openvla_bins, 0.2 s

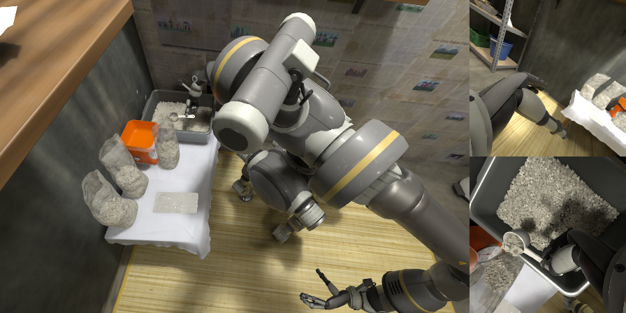R -252 -217 1147, -28 96 -5, -16 0 99, 0, tips 12 33 103, 19 43 104, 5 42 105, -8 36 47, -18 35 43. L 257 427 732, -72 -38 58, 68 -55 48, 81, tips 13 10 103, 18 -89 104, 3 -89 105, -11 -90 102, -24 -88 86. Camera 1030, 7 -54 -84

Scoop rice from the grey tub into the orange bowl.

99 127 113 123 126 117 0 128 128 128 128 128 128 128 128 128 128 128 128 128 128 128 128 128 128 128 128 128 255 128 128 128 128 128 128 128 128 128 128 128 128 128 128 128
